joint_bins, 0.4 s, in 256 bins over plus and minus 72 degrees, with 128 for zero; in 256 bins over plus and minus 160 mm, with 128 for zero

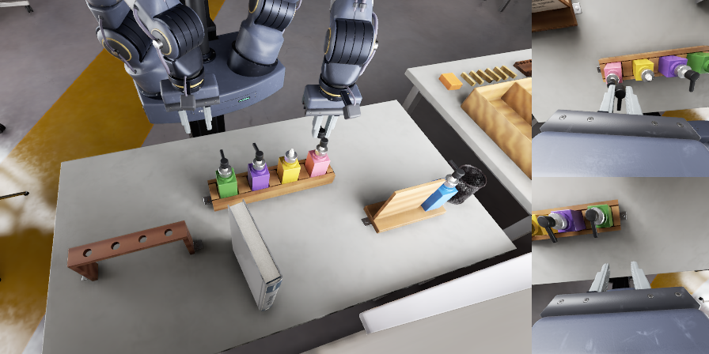R joints -46 16 -27 122 -14 50 39, 340 -128 199, 0 1 -100, -18 -98 -1, 39. L joints -11 32 6 96 -26 61 9, 472 133 199, 0 0 -100, -35 -94 0, 18. Torso joints 541. Base. Camera 825 -215 693, -48 28 -83, 44 90 5

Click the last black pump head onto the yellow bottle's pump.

131 121 125 136 123 125 126 89 120 134 126 126 129 125 148 15 128 128 128 128
